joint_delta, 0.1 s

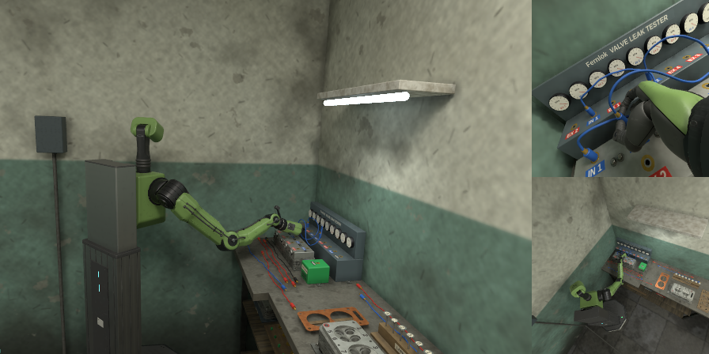R joints 37 25 68 -44 95, 747 -422 914, 83 24 -50, 26 -96 -4, 1, tips 17 35 106, 21 58 108, 7 45 62, -10 44 56. Torso joints 636. Base. Camera -885 -1331 1513, 81 57 -16, 58 -81 5

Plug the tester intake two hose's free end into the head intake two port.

R513495478481508499t502511494i500488493m500500500r500500499 B500500500
